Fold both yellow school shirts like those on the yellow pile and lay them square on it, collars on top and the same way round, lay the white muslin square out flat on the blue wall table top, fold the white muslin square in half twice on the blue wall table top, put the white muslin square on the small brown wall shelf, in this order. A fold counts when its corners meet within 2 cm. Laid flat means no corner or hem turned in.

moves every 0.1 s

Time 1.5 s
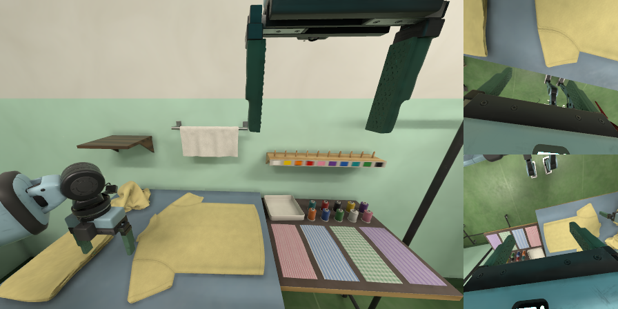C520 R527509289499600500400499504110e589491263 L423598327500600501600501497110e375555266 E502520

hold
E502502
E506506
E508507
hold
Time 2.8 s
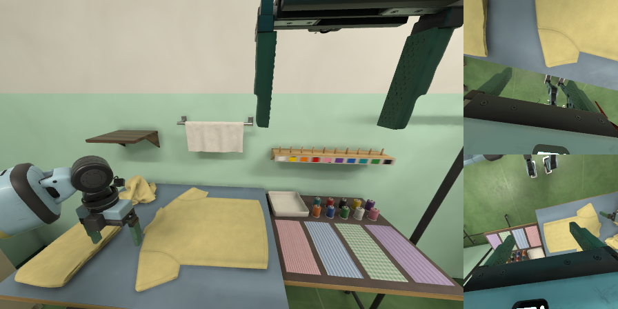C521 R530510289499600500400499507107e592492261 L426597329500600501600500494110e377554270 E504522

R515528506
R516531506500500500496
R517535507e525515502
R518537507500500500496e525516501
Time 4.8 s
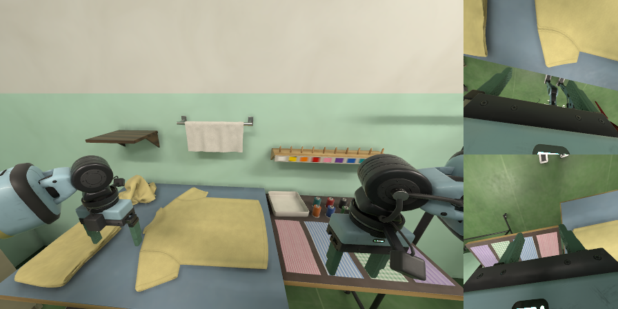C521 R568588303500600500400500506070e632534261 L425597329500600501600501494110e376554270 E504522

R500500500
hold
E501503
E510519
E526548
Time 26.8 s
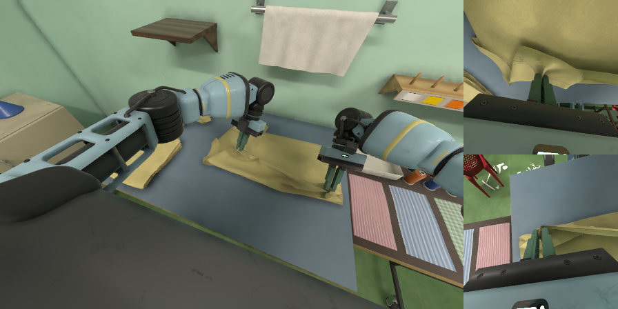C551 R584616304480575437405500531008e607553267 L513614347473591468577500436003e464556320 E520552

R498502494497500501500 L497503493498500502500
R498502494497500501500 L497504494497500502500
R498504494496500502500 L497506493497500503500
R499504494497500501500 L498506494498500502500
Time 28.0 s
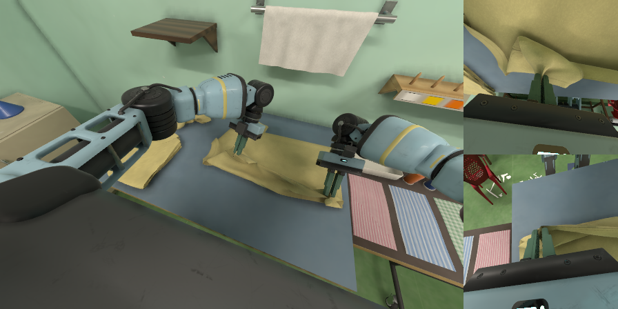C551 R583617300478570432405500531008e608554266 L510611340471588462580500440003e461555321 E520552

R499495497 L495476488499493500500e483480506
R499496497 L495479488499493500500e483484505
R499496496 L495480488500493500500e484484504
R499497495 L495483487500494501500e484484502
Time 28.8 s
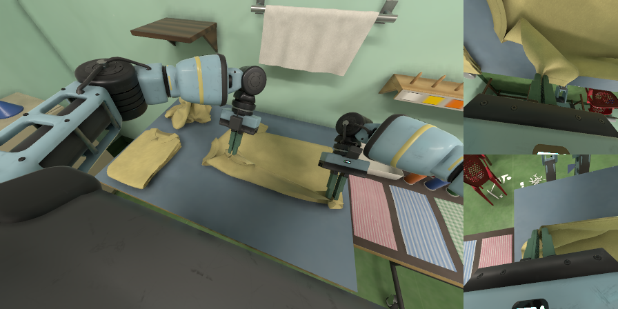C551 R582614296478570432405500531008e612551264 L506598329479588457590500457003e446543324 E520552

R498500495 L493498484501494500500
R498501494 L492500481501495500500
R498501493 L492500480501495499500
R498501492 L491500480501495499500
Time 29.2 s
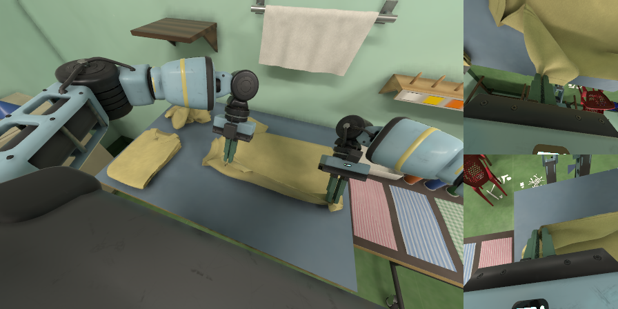C551 R581614294478569432405500531008e614551262 L502598320484589458593500464003e438543324 E520552

R497501493 L491499480501494500500
R498501494 L492499482500494500500
R498501494 L493500485500495500500e487496498
R499501495 L495500489501495500500
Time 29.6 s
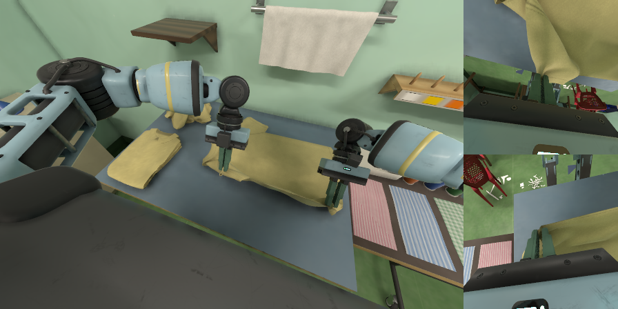C551 R580615291478570432405500531008e616552261 L499598313487590457596500472003e431543323 E520552

L497499494501496500500
L499501499500499500500
R501500502 L502500504499503500500
R502500505 L504500510499505501500
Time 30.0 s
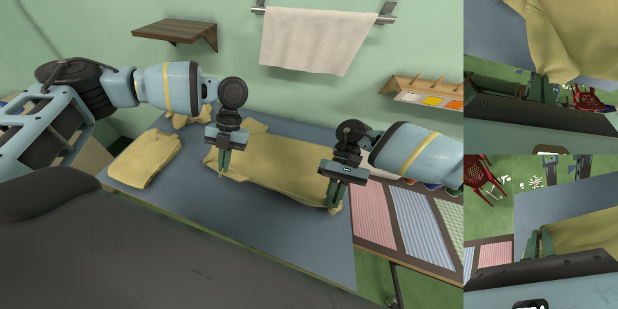C551 R580615292478569432405500531008e616552260 L499598313487590457596500471003e430542323 E520552

R503499507 L505501515499505501500
R503499508 L507501518499505500500
R503499509 L508501519499505500500
R503499509 L509501520499506501500
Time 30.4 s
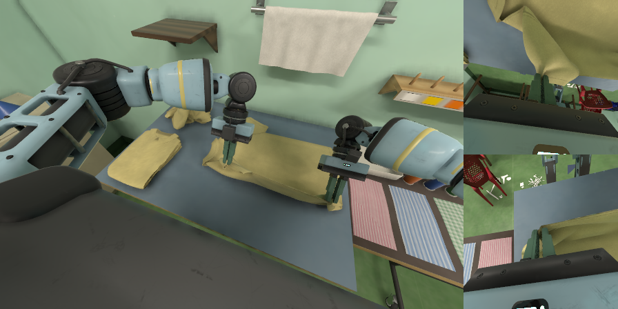C551 R581615295478569432405500531008e614552262 L502599321484589456593500464003e436543324 E520552

R504499509 L509502520499506501500
R504499508 L508502519500505500500
R503499508 L507502518500505500500
R502500507 L507503516500505500500
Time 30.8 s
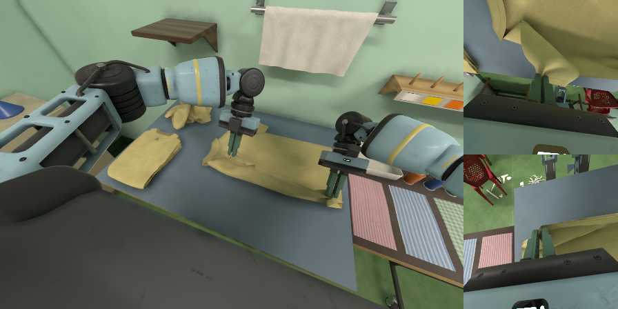C551 R583614299477569432405500531008e611552265 L506599329479588457590500457003e445544324 E520552

R502501506 L506505514500505500500
R502502506 L506507513500505501500
R502502506 L506509513500506500500
R502502506 L506511513501506500500
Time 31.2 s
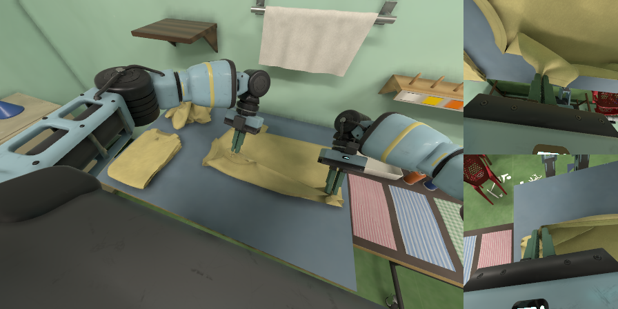C551 R584615302478569432405500531008e608553267 L508603335476588458586500449003e452546324 E520552

R502503506 L505513513501505500500
R502503505 L505514512500505500500
R502504505 L505515512500506500500
R502504505 L505516512501506500500e518504496
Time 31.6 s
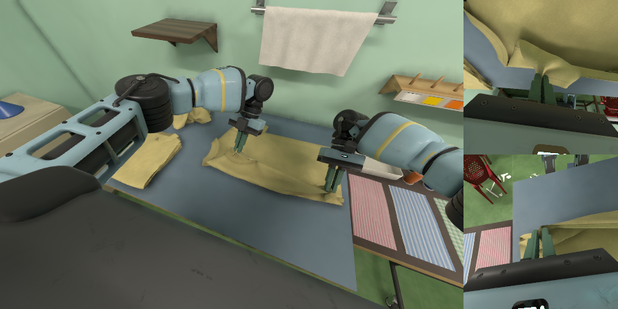C551 R584617304478569432405500531008e604555268 L511609341472587460582500443003e460549322 E520552

R502504504 L504516510501505500500
R501502503 L503509506
L501503502
hold
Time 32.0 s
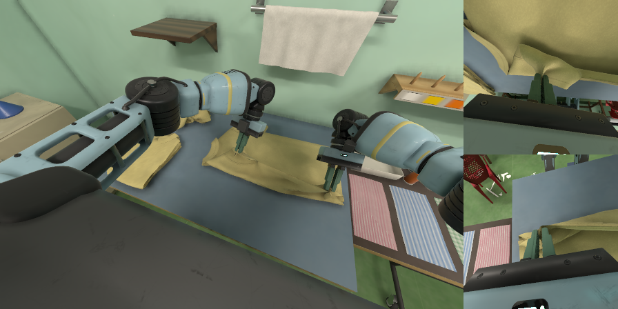C551 R585617305478569432405500531008e603555269 L512612343471588462580500440003e465550321 E520552

hold
hold
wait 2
R501503500 L501505501
R501505500 L501511501
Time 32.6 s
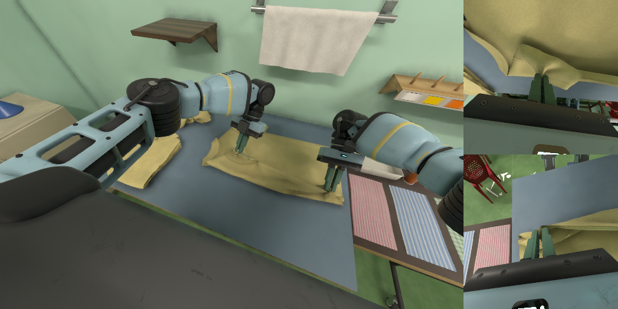C551 R585618305478569432405500531008e603556269 L512613343471588462580500440003e465551321 E520552

R501505500 L501513501
R501504500 L501510502
R500503499 L501508501
R500502499500500500505 L501505501500500500510
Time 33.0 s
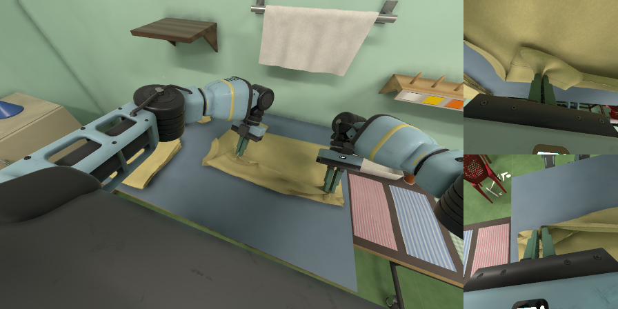C551 R585619304478569432405500531008e602557269 L512618343471588461580500440003e467554320 E520552

R501501501 L501502502500501500507
R501501502500500500508 L501500503500501500510
R500500502 L501500502
R500500503500500500510 L501500503500500500517
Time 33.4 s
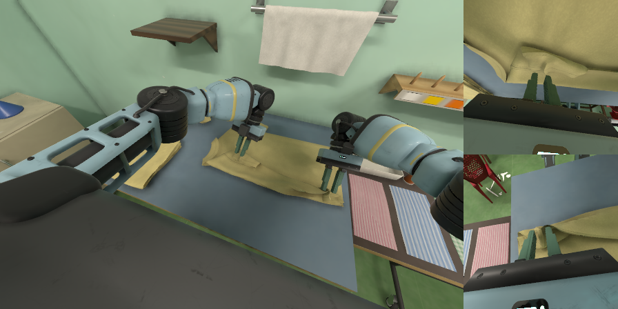C551 R585620305478569432405500531027e601557270 L513618344471588462580500439022e469554319 E520552

R501500503 L501500503
R502500504501500500504 L502500504501499499506
R502497506505500499500 L503498505504498498500
R502495508509500497505e511485496 L503494507506497496504
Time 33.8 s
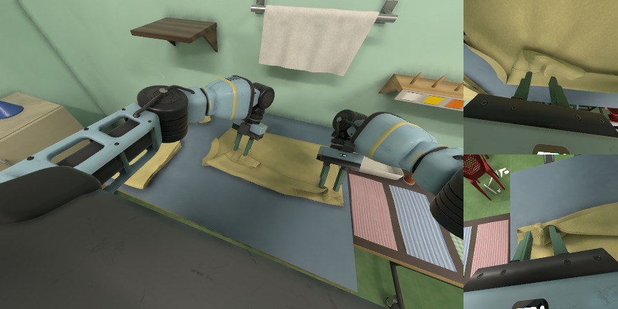C551 R586619308478573435405500531039e601557270 L514617346473590464581500441039e469554319 E520552

R504491508510500496500e514481494 L503489509507496495500
R504488509510500497505 L503486510507495495505
R504486510510500497500 L503486508507495495500
R504484510511500496500 L503484507507496495500
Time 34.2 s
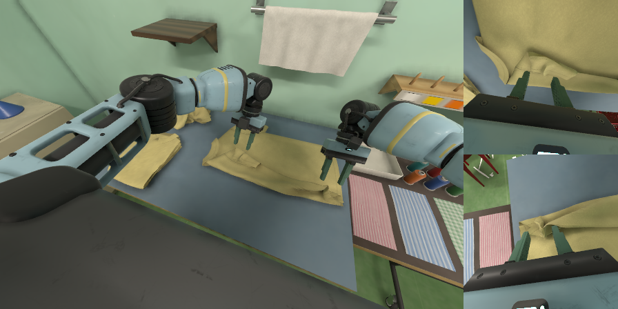C551 R588614312483583447405500531044e607549268 L515612350483595473585500447044e462549322 E520552

R503485509512500496500 L500484505508495495500
R505485508513501496500 L499485504509495495500
R506484508514501496500 L499484504509495495500
R508484507514501495500 L498484503509495495500e480484504
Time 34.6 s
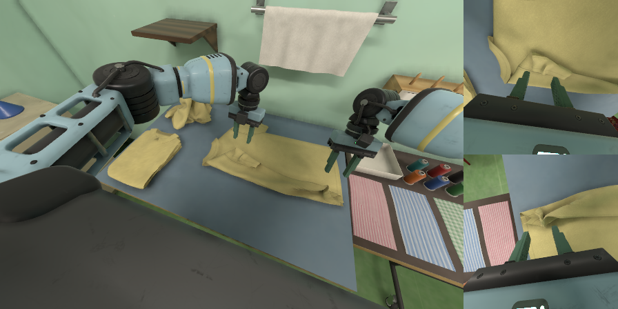C551 R590607316488593465405500532044e614541262 L515605352491599485588501453044e453544324 E520552

R509483506513501495500 L497484504509495496500
R510482506513501496500 L496483504509495496500
R511481506514500496500 L495482504509494495500
R512480505514500495500 L494482504509495495500
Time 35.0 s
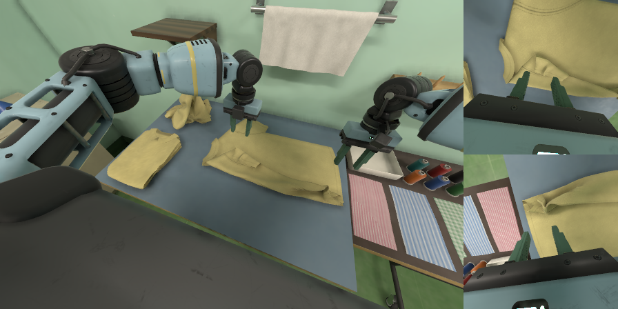C551 R595599318495599485405500533044e621534255 L513597354499600499592501461044e444538324 E520552

R513479504513501495500e514483480 L494481504509495495500
R513480504512501496500e512483481 L495482504509495496500
R508488503508501498500e508491487 L497489503
L499497501501499499500
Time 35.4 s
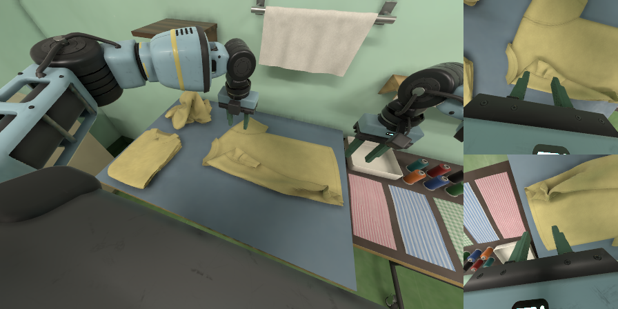C551 R599593320500600500406500534044e626529249 L511591355503600509594500466044e437534324 E520552

R501500500500500500500
R500500500 L500501500500500500500
hold
R499501499500504500500
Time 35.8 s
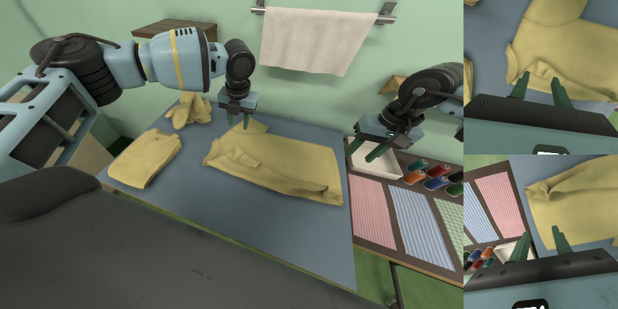C551 R599593320500600500406500535044e626529248 L511591355504599509594500466044e436534324 E520552

R499503498500508500497
R499504498500510500500
R498503498500511500500
R498503497500512500500
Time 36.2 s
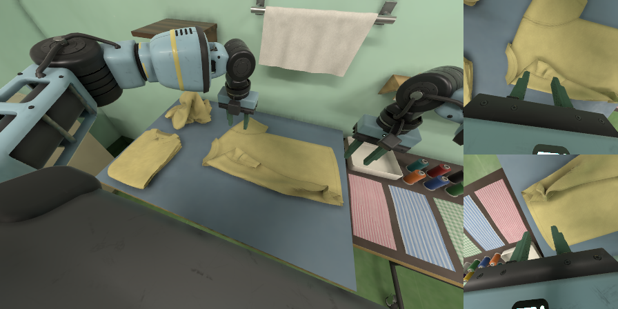C551 R598594319500600500413500549041e627529248 L511591355504599509594500466044e436534324 E520552

R498504497500512500500
R498504498500513500500
R498504498500514500500
R498504497500514500500
